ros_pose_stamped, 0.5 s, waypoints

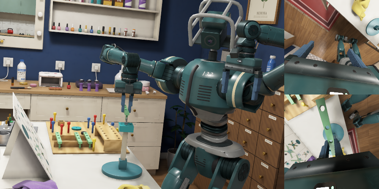R 381 -136 254, 1 0 -100, -85 53 -1, 17. L 297 349 418, 0 0 -100, 0 -100 0, 110. Base. Camera 1362 1088 603, -65 -74 -17, -76 64 10
right_pose: {position: {x: 0.3815, y: -0.1356, z: 0.2540}, orientation: {x: -0.485, y: 0.875, z: -0.001, w: 0.004}}
right_gripper: {position: 0.0171}
left_pose: {position: {x: 0.2973, y: 0.3490, z: 0.4178}, orientation: {x: 1.000, y: 0.000, z: 0.000, w: 0.000}}
left_gripper: {position: 0.1100}
base: {forward: 0.0000, left: 0.0000, turn_left: 0.000}

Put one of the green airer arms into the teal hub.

right_pose: {position: {x: 0.3842, y: -0.1367, z: 0.2455}, orientation: {x: -0.489, y: 0.873, z: -0.001, w: 0.004}}
right_gripper: {position: 0.0005}
left_pose: {position: {x: 0.2973, y: 0.3490, z: 0.4177}, orientation: {x: 1.000, y: 0.000, z: 0.000, w: 0.000}}
